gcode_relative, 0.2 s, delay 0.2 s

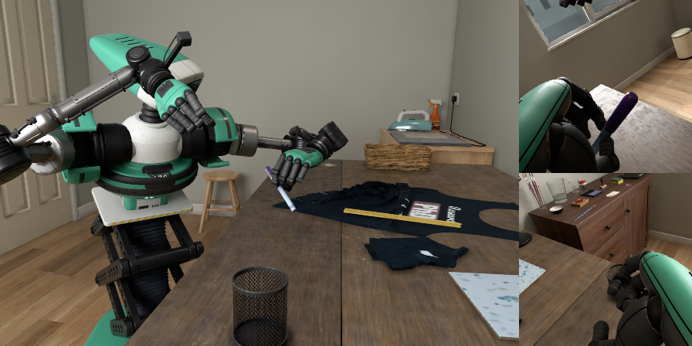R 578 -24 1042, 36 61 -70, 89 -45 7, 19, tips 16 22 106, 17 69 107, 7 43 74, -10 40 66, -22 39 59. L 522 166 879, -4 -51 -86, -36 81 -47, 1, tips 17 -35 106, 19 -57 107, 7 -45 63, -10 -43 56, -22 -42 51. Camera 1253 -369 1114, -82 54 -21, 55 83 0

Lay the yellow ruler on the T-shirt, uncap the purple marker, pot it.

T1 G91 G1 X6.0 Y27.8 Z-22.8 A1.0 B0.8 C4.5 S20.3
T2 G91 G1 X10.2 Y6.2 Z2.4 A-3.7 B7.7 C8.9 S0.1
